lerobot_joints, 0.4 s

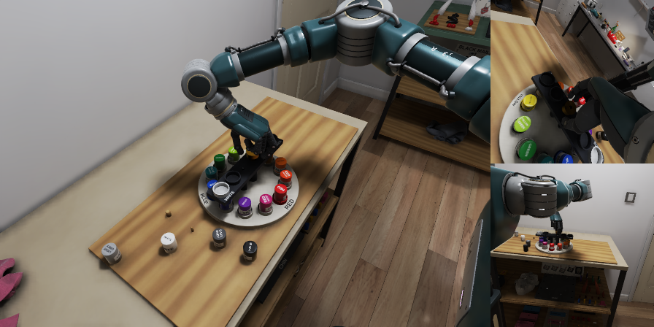R joints 96 24 -111 72 112 -111 -163, 529 -149 128, -1 0 -100, -88 -48 1, 42, tips 15 18 124, 24 75 125, 6 76 126, -10 40 66, -21 40 59. Torso joints 693. Base. Camera 233 289 609, 42 -57 -71, -82 -58 -1
{"j1.pos": 96.5, "j2.pos": 24.2, "j3.pos": -110.6, "j4.pos": 71.7, "j5.pos": 111.7, "j6.pos": -111.0, "j7.pos": -163.2, "grip.pos": 44, "thumb_x.pos": 14.6, "thumb_y.pos": 18.4, "thumb_z.pos": 124.2, "index_x.pos": 23.8, "index_y.pos": 75.0, "index_z.pos": 125.3, "middle_x.pos": 5.9, "middle_y.pos": 75.8, "middle_z.pos": 125.6, "ring_x.pos": -10.1, "ring_y.pos": 39.9, "ring_z.pos": 65.8, "little_x.pos": -21.2, "little_y.pos": 39.5, "little_z.pos": 59.0, "t1.pos": 693.3, "forward.pos": 0.0, "left.pos": 0.0, "turn_left.pos": 0.0}

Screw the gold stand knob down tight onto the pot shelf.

{"j1.pos": 96.4, "j2.pos": 24.3, "j3.pos": -110.4, "j4.pos": 71.5, "j5.pos": 111.9, "j6.pos": -111.0, "j7.pos": -163.0, "grip.pos": 29, "thumb_x.pos": 15.7, "thumb_y.pos": 30.3, "thumb_z.pos": 122.2, "index_x.pos": 22.8, "index_y.pos": 67.8, "index_z.pos": 124.4, "middle_x.pos": 5.9, "middle_y.pos": 68.4, "middle_z.pos": 123.6, "ring_x.pos": -10.2, "ring_y.pos": 40.6, "ring_z.pos": 65.1, "little_x.pos": -21.2, "little_y.pos": 39.5, "little_z.pos": 58.0, "t1.pos": 693.3, "forward.pos": -0.1, "left.pos": -0.2, "turn_left.pos": 0.0}
